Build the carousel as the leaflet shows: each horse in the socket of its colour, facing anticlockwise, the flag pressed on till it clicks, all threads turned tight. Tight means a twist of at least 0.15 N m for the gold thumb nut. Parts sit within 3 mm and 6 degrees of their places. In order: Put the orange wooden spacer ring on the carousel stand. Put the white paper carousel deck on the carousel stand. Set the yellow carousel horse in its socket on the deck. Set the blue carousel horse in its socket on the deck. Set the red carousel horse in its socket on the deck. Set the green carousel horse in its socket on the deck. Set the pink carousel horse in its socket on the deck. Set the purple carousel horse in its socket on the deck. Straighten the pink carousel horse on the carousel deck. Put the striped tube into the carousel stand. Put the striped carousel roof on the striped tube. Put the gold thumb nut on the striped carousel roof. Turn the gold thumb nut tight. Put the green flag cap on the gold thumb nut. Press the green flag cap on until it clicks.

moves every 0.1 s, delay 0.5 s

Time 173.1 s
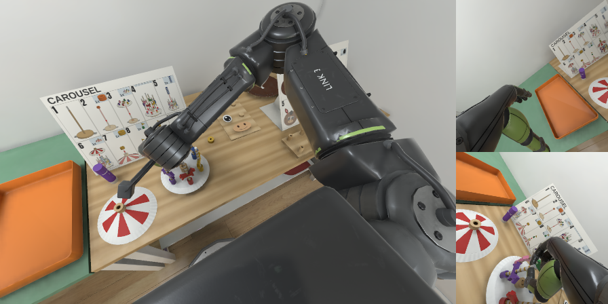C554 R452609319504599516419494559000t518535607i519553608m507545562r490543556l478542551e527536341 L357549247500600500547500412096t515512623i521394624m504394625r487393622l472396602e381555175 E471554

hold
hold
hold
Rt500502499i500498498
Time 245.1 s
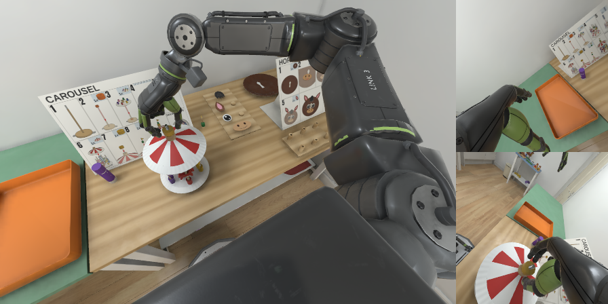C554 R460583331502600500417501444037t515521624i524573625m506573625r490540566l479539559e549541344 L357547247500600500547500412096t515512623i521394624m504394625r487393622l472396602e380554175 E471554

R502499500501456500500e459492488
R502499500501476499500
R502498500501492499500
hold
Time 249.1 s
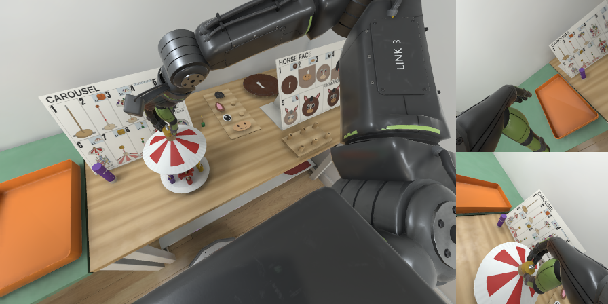C554 R460583331502600499426502567024t515528624i523567625m507566625r490542556l478542551e547516336 L357548247500600500547500412096t515512623i521394624m504394625r487393622l472396602e380554175 E471554

R501498500501550499500e458498482
R501498500501533499500
Rt502512497i500495499m499494498r500501500
hold
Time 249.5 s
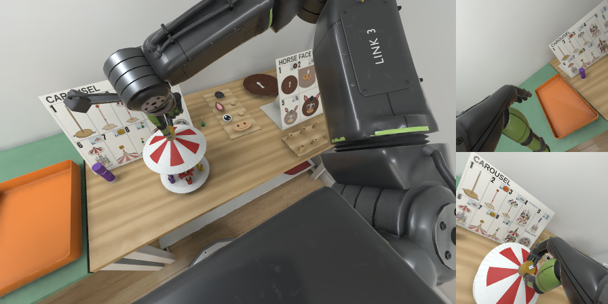C554 R460583331501600499494501600024t514528624i523567625m507566625r490542556l478542551e527510330 L357548247500600500547500412096t515512623i521394624m504394625r487393622l472396602e381554175 E471554

hold
Rt502509498i500496499m500495498
R501498500500499500500t501504500i500499500m500498500
R501498500500496500500t500499500i500501500m500501500
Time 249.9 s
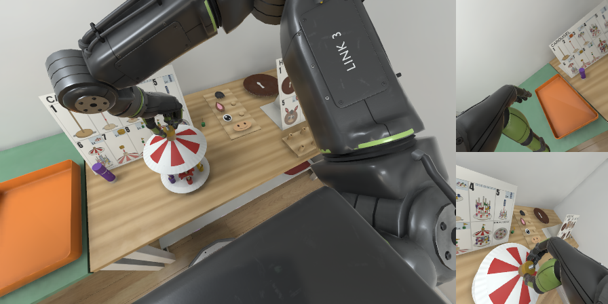C554 R460583331501600500550499587024t514528624i523567625m506566625r490542556l478542551e517509326 L358548247500600500547500412096t515512623i521394624m504394625r487393622l472396602e381554175 E471554

R501498499500490500500t500497500i500504500m500503500
R502499500499474500500t500496500i500505500m500505500e517495504
R502499500499458500500t500494500i500505500m500506500r500500503l500499501
R502499500499450500500t501495500r500498506l501498505
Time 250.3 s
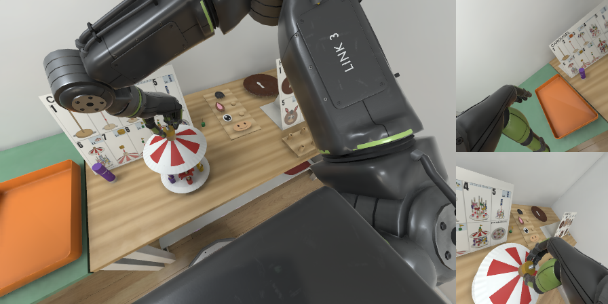C554 R460583331501600500549499587024t514527624i524567625m506566625r490543556l478542551e516509326 L358548247500600500547500412096t515512623i521394624m504394625r487393622l472396602e381554175 E471554

R502499499499448500500t501497500r500499504l500499504e545506516
R502499499499448500500r500497504l500499503
R502499500499448501500r500498504l500500502e548516514
R501500500499450501500
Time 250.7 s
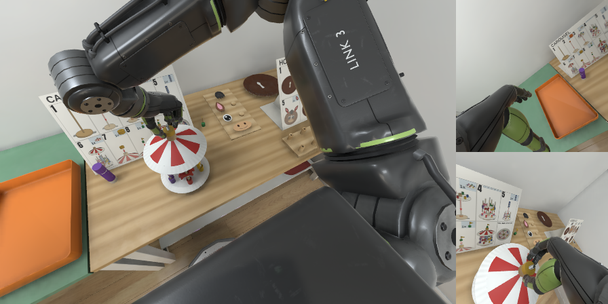C554 R460583332501600499524500597032t514524625i524571625m506570625r490543556l478542551e524508328 L358548247500600500547500412096t515512623i521394624m504394625r487393622l472396602e381554175 E471554

R502500500499453500500l500500502
R502500500499457500500r500501501
R501499500499460501500r500501501l500500502
R501499499499461501500
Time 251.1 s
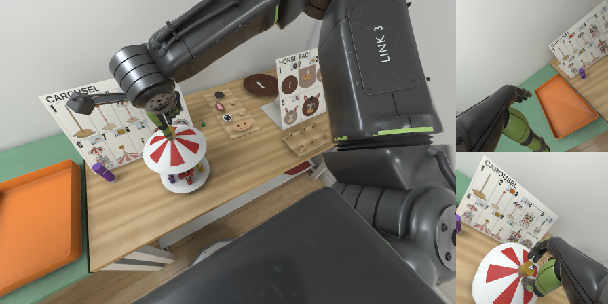C554 R460583331502600499441501580038t515520625i524573625m506573625r490540563l478540556e544512335 L357547247500600500547500412096t515512623i521394624m504394625r487393622l472396602e381554175 E471554

R501500500499461500500l501500501e505536512
R501500500499460500500e496548514
R502500500499458500500l501499501
R502500500499454500500
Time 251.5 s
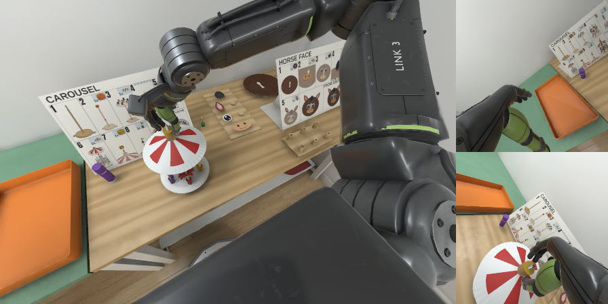C554 R460583331502600500404502527038t515520625i524573625m506573625r490540565l478540558e557522339 L357548247500600500547500412096t515512623i521394624m504394625r487393622l472396602e380554175 E471554

R501499499499450500500
R501500498499448500500
R501500499499448500500
R501500499499448500500e452503495
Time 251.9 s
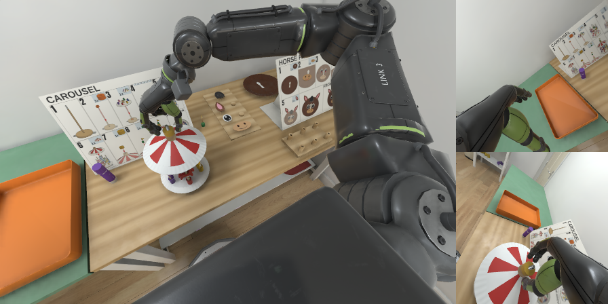C554 R460583331502600500405501468038t515520625i524573625m506573625r490541566l479539559e556538343 L357547247500600500547500412096t515512623i521394624m504394625r487393622l472396602e380554175 E471554

R501499499500447500500
R502499499500447500500e450495488
R502499499500456499500e461487487
R502499500501476499500
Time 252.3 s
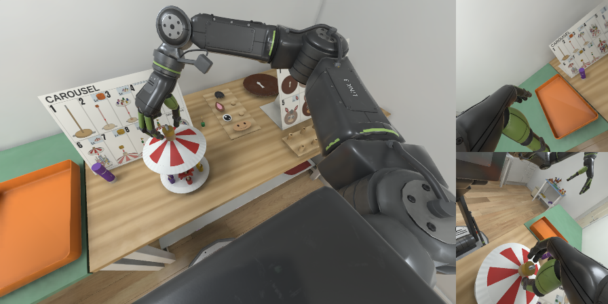C554 R460583331501600499453500412038t515520625i524573625m506573625r490541566l479539560e540546345 L357547247500600500547500412096t515512623i521394624m504394625r487393622l472396602e381554175 E471554

hold
R502499501501499500500
hold
hold
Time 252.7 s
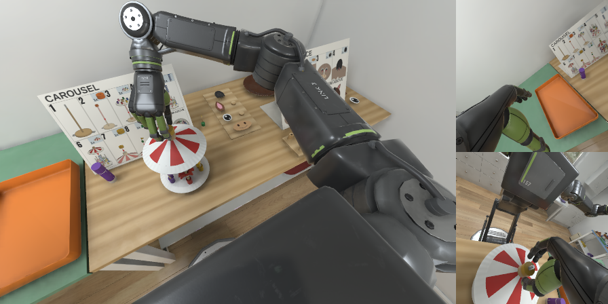C554 R460583331500600498518498402038t515520625i524573625m506573625r490541566l479539560e521544341 L357547247500600500547500412096t515512623i521394624m504394625r487393622l472396602e381554175 E471554

R501499499t500510500i500492501m501491501
Rt500512500i500489501m501489501
Rt500505500i500495500m500495500
Rt500504498i500501499m500501498r500500499l500500499
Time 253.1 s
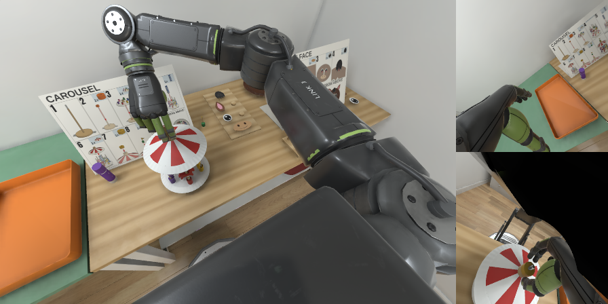C554 R460583331501600499531499405038t515520625i524573625m506573625r490541566l479539560e519543340 L358547247500600500547500412096t515512623i521394624m504394625r487393622l472396602e381554175 E471554

Rt501509497i499500499m499499498r500500497l500500498
Rt501512497i499498499m500497498l501500497
Rr500500497
Rt501512497i500495499m500495499r500500497l501501497
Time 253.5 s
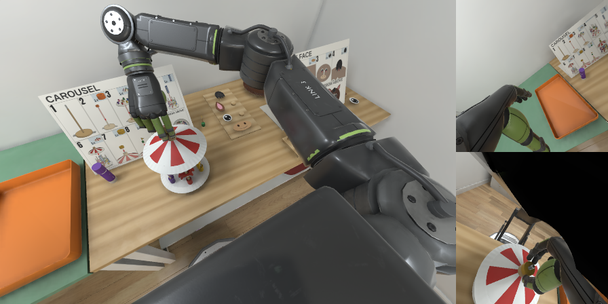C554 R460583331501600499530499405025t515525625i524566626m507566626r490541566l479539560e519543340 L357547247500600500547500412096t515512623i521394624m504394625r487393622l472396602e381554175 E471554

R502499498500502500500t501512497r500500497
R502499498500506500500r500500497l500500498
R502499499500516500500i499497499r500500497l500500498
R502499499501533500500t501513497l500500498e529500508
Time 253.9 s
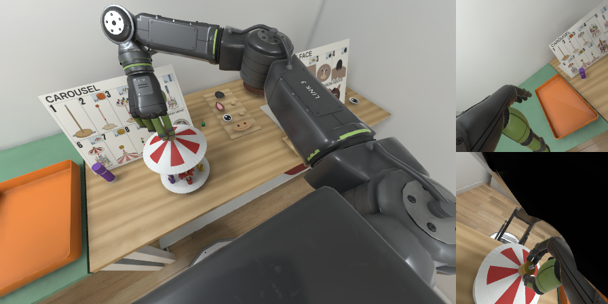C554 R460583331501600500530499405024t515527624i523566625m506566624r490540563l479539557e520543340 L358547247500600500547500412096t515512623i521394624m504394625r487393622l472396602e381554174 E471554

R502499499501546500500r500501498l500501498
R502499499501552501500e549497509
R502499499501553501500
R501499499501553501500t503512497r499501499l500501499e548488501
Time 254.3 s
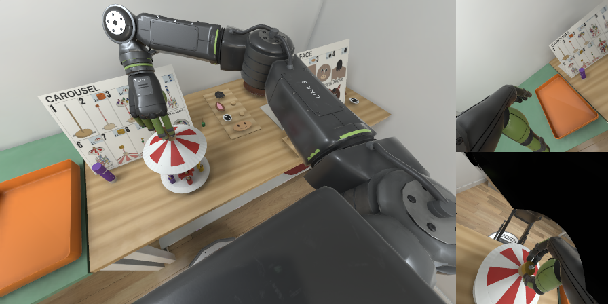C554 R460583331502600500519499402023t514527624i524565625m506565625r490540559l479539554e522544341 L358547246500600500547500412096t515512623i521394624m504394625r487393622l472396602e381554175 E471554

R501499499500551501500
R501499499501549501500
R501499500501546501500t503512497r500501499e525469491
R501498500501543501500
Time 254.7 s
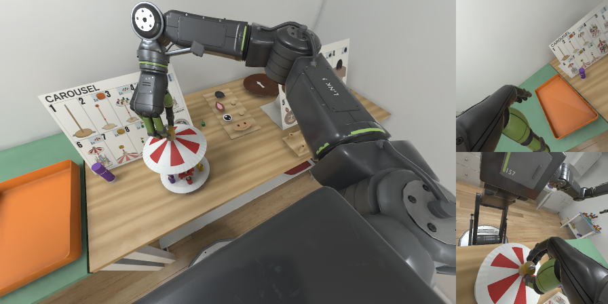C554 R460583331502600500449501414023t513528624i523566625m506566625r491541557l479540552e541542344 L358547247500600500547500412096t515512623i521394624m504394625r487393622l472396602e381554174 E471554

R501498499501540501500
R501498499501539501500
R501498500501539501500
R501498499501539500500e485480493
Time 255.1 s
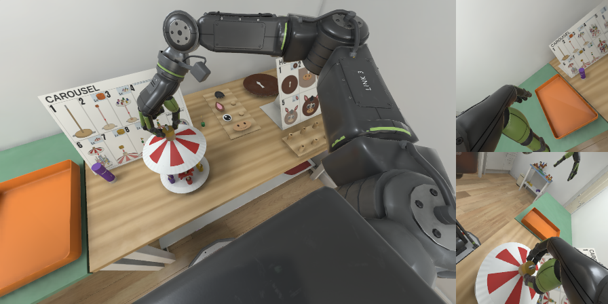C554 R460583331502600500408502462023t514527624i523566625m506566625r490542557l478541551e556533342 L357547247500600500547500412096t515512623i521394624m504394625r487393622l472396602e380554175 E471554

R501498499501542500500e478491498
R500498500501548500500
R500498500501552500500
R500497499501553500500e450481487
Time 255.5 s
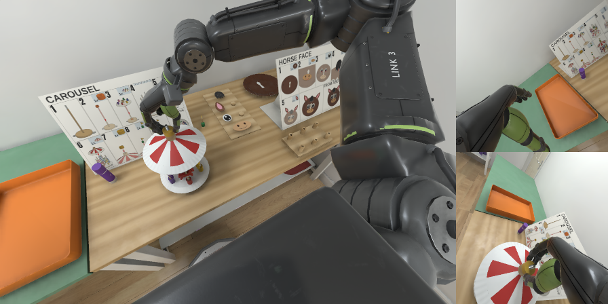C554 R460584331501600500402501520023t515528624i523566625m506566625r490542556l478541551e556520338 L357548247500600500547500412096t515512623i521394624m504394625r487393622l472396602e380554175 E471554

R500497500501552500500
R500498500501552500500e450489483
R501498500501553500500
R501497500501553499500e455497481
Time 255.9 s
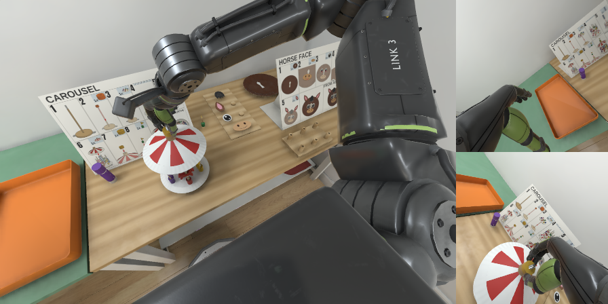C554 R460584331501600499435502576023t515528624i523566625m506566625r490542556l478541551e544515336 L357547247500600500547500412096t515512623i521394624m504394625r487393622l472396602e380554175 E471554

R501498499501539499500
R501497499501518499500
Rt504511497m500494497l500501500
hold
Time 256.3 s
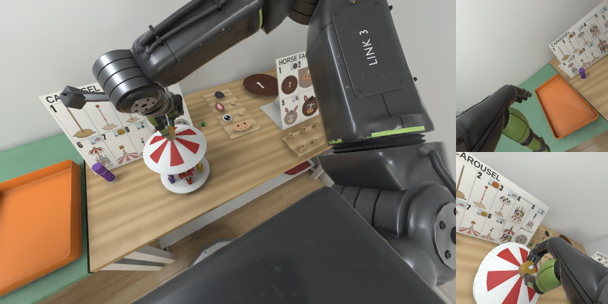C554 R460584331500600499507501600023t514528624i523566625m506566625r490542556l478541551e524510330 L357548247500600500547500412096t515512623i521394624m504394625r487393622l472396602e381554175 E471554

hold
Rt503510498m500495498
R501498500500499500500t501505499i500498499m500498499
R501498500500496500500t500499500i500501500m500501500
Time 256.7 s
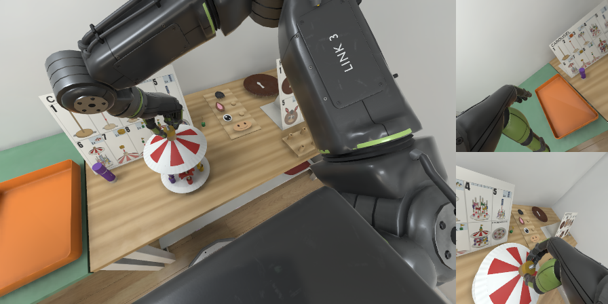C554 R460584331501600500550499587023t513528624i523566625m506566625r490542556l478541551e516510326 L358548247500600500547500412096t515512623i521394624m504394625r487393622l472396602e381554175 E471554

R501498500500490500500t500497500i500503500m500502500
R501498500499474500500t500496500i500504500m500504500e517494504
R502499500499458500500t500494500i500505500m500506500r500498502l500499501
R503499500499450500500r500498506l501498505
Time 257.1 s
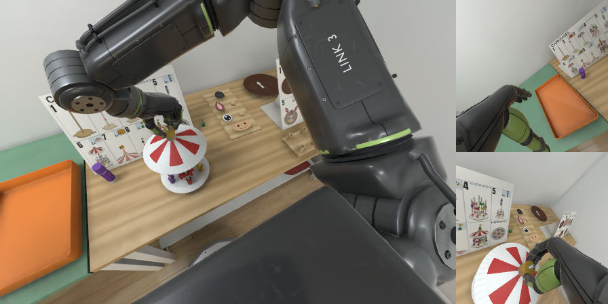C554 R460584331501600500549499587024t514528624i523566625m506566625r490543556l478542551e516510326 L358548247500600500547500412096t515512623i521394624m504394625r487393622l472396602e381554175 E471554

R503499499499449500500r500500505l501497504e545506516
R502499499499449501500t501499500r500500503l501499505
R501500499499449501500r500500502l500500503e547516514
R501500500499451500500r500500502l500500503
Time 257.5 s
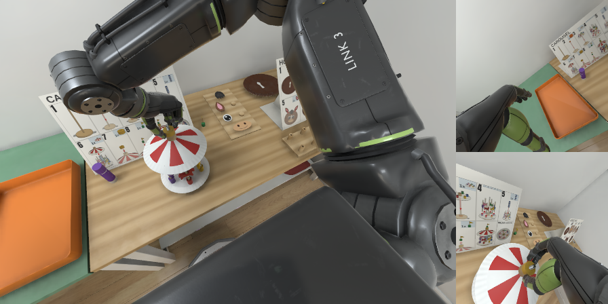C554 R460584332502600500515500599033t514523624i524571625m506571625r490542556l478542551e524509329 L358548247500600500547500412096t515512623i521394624m504394625r487393622l472396602e381554175 E471554

R502500500499453500500r500500502
R502500500499456500500r500500502
R502500500499460500500r500500502l500500501
R501500500498462500500
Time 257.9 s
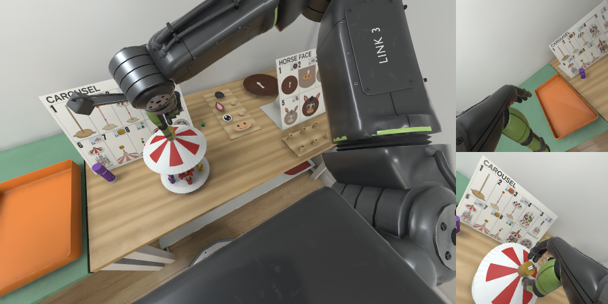C554 R460583331501600500442501581038t515520624i523573625m506574625r490541562l479540557e544513335 L357548247500600500547500412096t515512623i521394624m504394625r487393622l472396602e381554175 E471554

R501500500498461501500r500499501e506536511
R501499500499461501500r500499501e498546513
R502500500499458500500
R502500499499454500500
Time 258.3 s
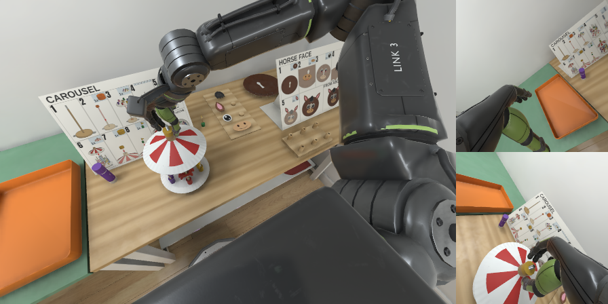C554 R460583331502600500406502535038t515520624i523573625m506574625r490541564l479539559e556523339 L357548247500600500547500412096t515512623i521394624m504394625r487393622l472396602e380554175 E471554

R501500499499451500500
R501500499499449500500
R501499499499448501500
R501499499499449501500e453504496
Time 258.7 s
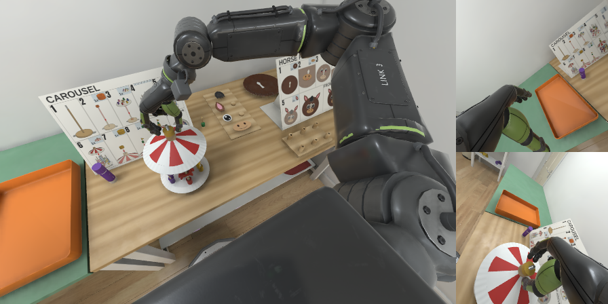C554 R460583331502600499405502470038t515520624i523573625m506574625r490540566l478539559e556539343 L357548247500600500547500412096t515512623i521394624m504394625r487393622l472396602e380554175 E471554

R502499499500458500500
R502499499501478499500
R502500500501494499500
hold
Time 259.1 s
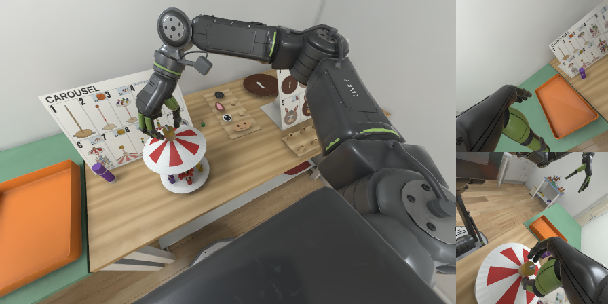C554 R460583331501600499442500418038t515520624i523573625m506574625r490540566l478539559e541547345 L357548247500600500547500412096t515512623i521394624m504394625r487393622l472396602e381554175 E471554

hold
hold
Rt500505500i500497500m500496500
Rt500512500i500490500m500489500
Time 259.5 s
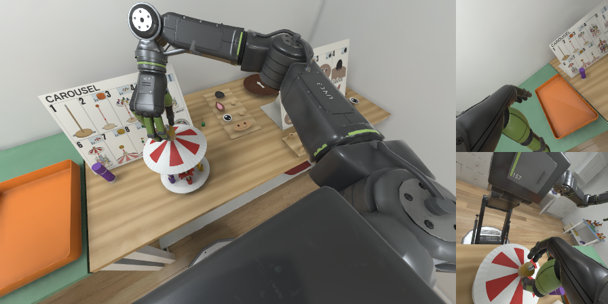C554 R460583331501600499487499401038t515520624i523573625m506574625r490540566l478539559e531546343 L358547247500600500547500412096t515512623i521394624m504394625r487393622l472396602e381554175 E471554

Ri500490500m500489500
Rt500502499i500501500m500500499
Rt501506498i500502500m500502499r500501498l501500498
Rt501510497i499499499m500499498r500500497
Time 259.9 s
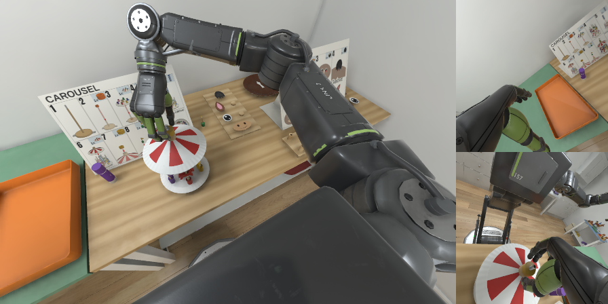C554 R460583331501600499486500401038t515520624i523573625m506574625r490540566l478539559e530546343 L357547247500600500547500412096t515512623i521394624m504394625r487393622l472396602e381554175 E471554

Rr500500497l501500497
Rt501512497i500495499m500496499r500500497
R501498498500501501500i500496499r500500497l500500498
R501498498500505501500r500500497l500500498
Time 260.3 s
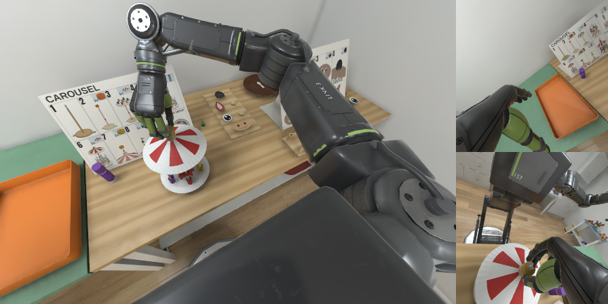C554 R460583331502600500486500401026t515526624i524567625m506567625r490540566l478539559e530546343 L357547247500600500547500412096t515512623i521394624m504394625r487393622l472396602e381554175 E471554

R502498498500510500500r500500497l500501498
R502499499500524500500r500500497l500501498
R501499499501540500500r500501497l500501498e537495504
R501498499501548500500t503511497l500501498
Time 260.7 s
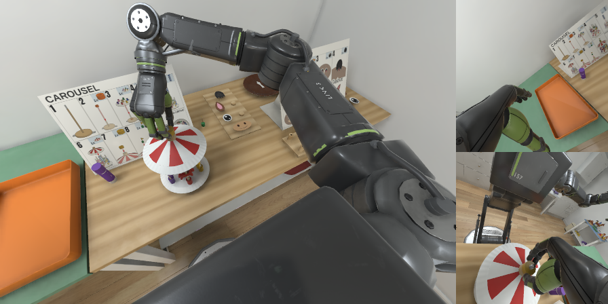C554 R460583331501600500486500401024t515528624i524566625m506566624r490540562l479539556e531546343 L357547246500600500547500412096t515512623i521394624m504394625r487393622l472396602e381554174 E471554

R501498499501549501500l500501498
R501498499501549501500t504511498m499496499r499501499
R501498499501548501500t507511498e529479495
R501498499501545501500e521467492
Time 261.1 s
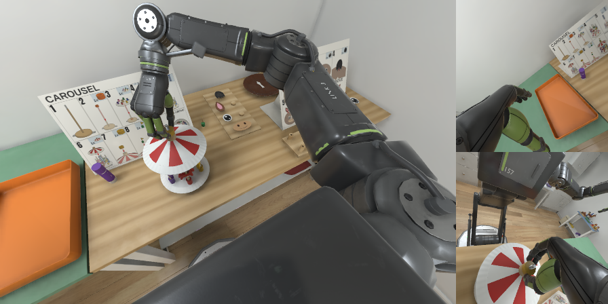C554 R460583331502600500461500408023t514528624i524566625m507566624r490540558l479540553e540546344 L357547246500600500547500412096t515512623i521394624m504394625r487393622l472396602e381554174 E471554

R501498499501543501500t508511497r500502499
R501498498500542501500
R501497498500541500500t510510498i499495499
R500497498501542500500e484472493
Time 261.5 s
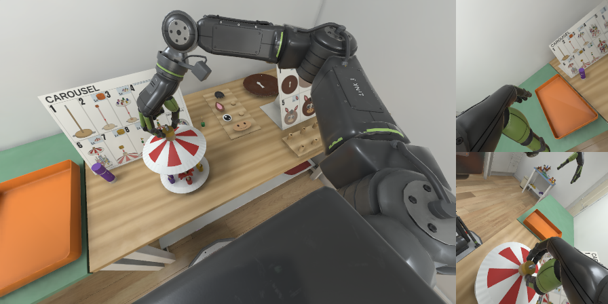C554 R460584331502600500406502465023t511528624i524566625m506566624r490541556l478542551e555540343 L357547246500600500547500412096t515512623i521394624m504394625r487393622l472396602e380554174 E471554

R500497498501545500500e474469491
R499497497501548500500
R499497498502550500500
R498497498502550500500e451480488
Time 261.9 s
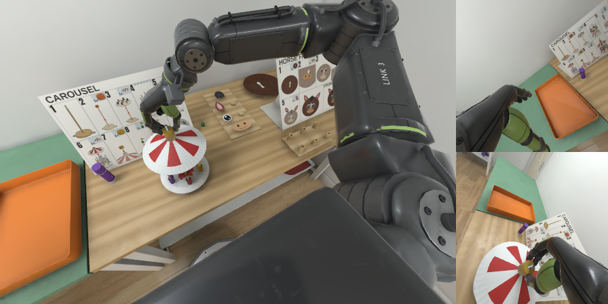C554 R460584331501600499404502526022t510529623i524567625m506565624r490543556l478542551e557528340 L357547246500600500547500412096t515512623i521394624m504394625r487393622l472396602e380554174 E471554

R498497498501550500500
R499497499501550499500e450489484
R501498500501550499500
R502498500502547499500t506512497i498495499m500492498
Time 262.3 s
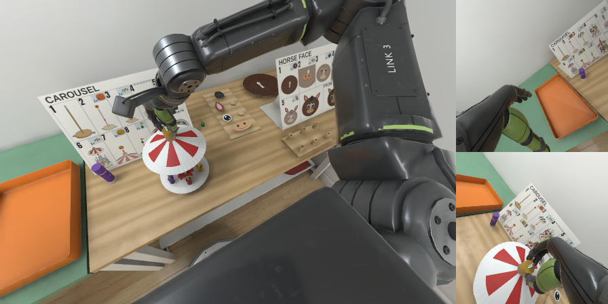C554 R460584331501600499443502582022t511529624i524567625m506565624r490543556l478542551e544518337 L357547246500600500547500412096t515512623i521394624m504394625r487393622l472396602e380554174 E471554

R503498500501530499500
Rt502510497m500491497
R505499499500502499500
hold
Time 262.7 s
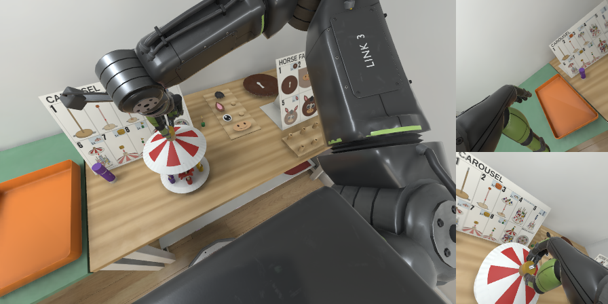C554 R460584331501600499503501600023t516529624i524565625m506568625r490543556l478542551e525513332 L357548247500600500547500412096t515512623i521394624m504394625r487393622l472396602e381554175 E471554

Rt502508498i499498499m500493497
Rt501503500i500499500m500498500
Rt500499500i500501500m500501500
R505499499500499499500t500497500i500503500m500503500
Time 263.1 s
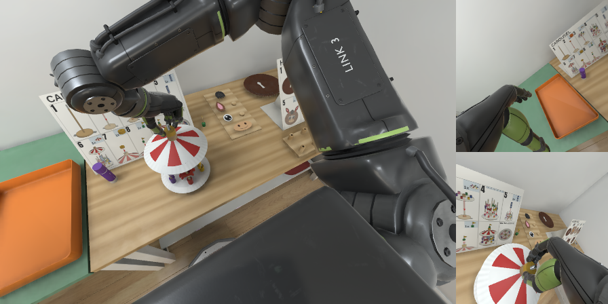C554 R460583331500600500537500593021t518530624i523564625m506568625r490543556l478542551e520513330 L358548247500600500547500412096t515512623i521394624m504394625r487393622l472396602e381554175 E471554

R504499499500498500500t500495500i499505500m500505500
R502499500500495500500t498493500i499507500r500498504l500499504
R501499500499490500500t497494500i500506500l500499503e504497500
R500499500499477500500t498497500r500498506l501498506
R501499500500464500500
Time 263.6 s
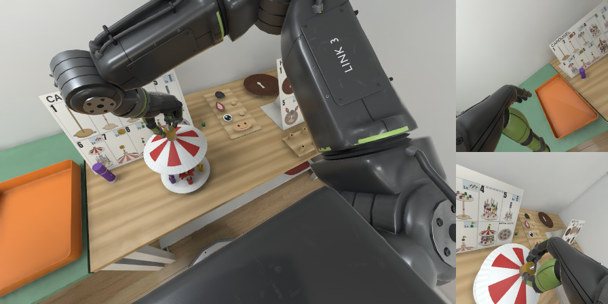C554 R460583331501600500537500593026t518527624i524566625m507569625r490543556l478542551e520513330 L358547247500600500547500412096t515512623i521394624m504394625r487393622l472396602e381554175 E471554

R502499500500458500500r500500504l500500503
R503499499499460500500t499500500r500500502l500500502
R502499499500475500500r500500502e522503506
Rr500500502
